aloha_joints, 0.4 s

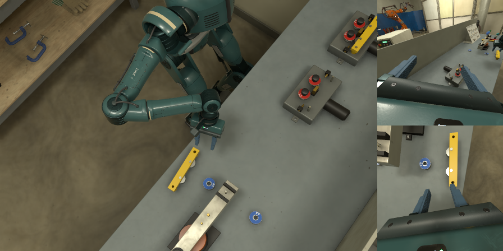R joints 106 81 -111 130 -113 97 119, 356 -405 119, 13 -40 -91, -94 -33 1, 48. L joints 31 37 34 118 -87 91 -36, 428 323 376, 69 -71 -15, -71 -61 -34, 110. Torso joints 400. Base. Camera 699 -694 1438, -31 22 -93, 77 63 -11
[0.536, 0.648, 0.588, 2.066, -1.510, 1.594, -0.635, 1.00, 1.842, 1.415, -1.929, 2.271, -1.976, 1.698, 2.071, 0.44, 0.400, 0.000, 0.000, 0.000]

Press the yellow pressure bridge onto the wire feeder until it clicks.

[0.536, 0.648, 0.587, 2.066, -1.511, 1.594, -0.635, 1.00, 1.760, 1.591, -1.956, 2.208, -2.086, 1.643, 2.068, 0.44, 0.400, 0.000, 0.000, 0.000]
